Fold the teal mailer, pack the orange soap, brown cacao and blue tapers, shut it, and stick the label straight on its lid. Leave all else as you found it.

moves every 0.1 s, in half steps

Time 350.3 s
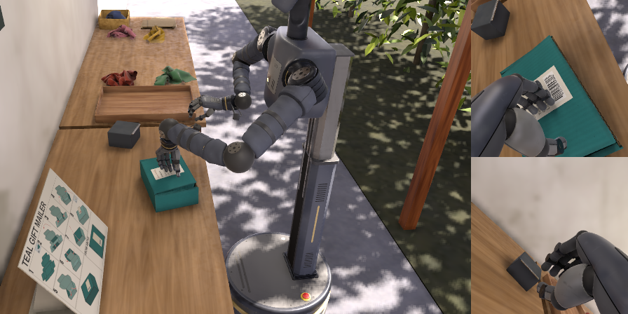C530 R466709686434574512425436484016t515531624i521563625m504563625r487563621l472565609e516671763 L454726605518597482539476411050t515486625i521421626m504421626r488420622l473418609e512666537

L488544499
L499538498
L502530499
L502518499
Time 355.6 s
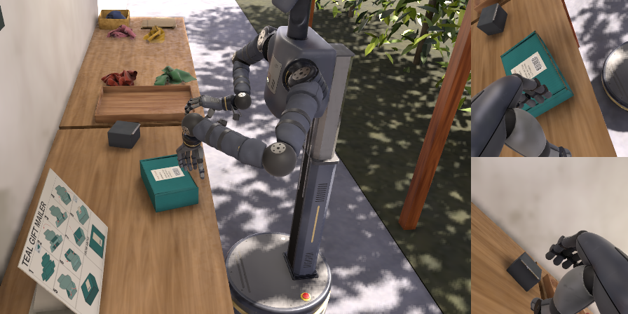C530 R466709686434574512425436484060t515509624i521584625m504584625r487585622l473587609e516671763 L478704575518597481539476411080t515501625i521406626m504406625r487405622l473404607e538651513

hold
hold
hold
hold
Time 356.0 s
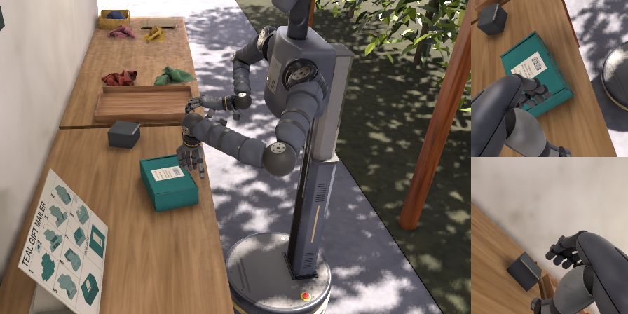C530 R467709686434574512425436484060t515509624i521584625m504584625r487585622l473587609e516671763 L478704575518597481539476411080t515501625i521406626m504406625r487405622l473404607e538651513

hold
hold
hold
hold
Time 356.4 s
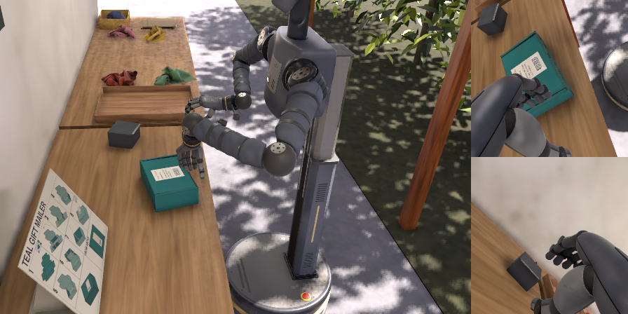C530 R467709686434574512425436484060t515509624i521584625m504584625r487585622l473587609e516671763 L478704575518597481539476411080t515501625i521406626m504406625r487405622l473404607e538651513

done
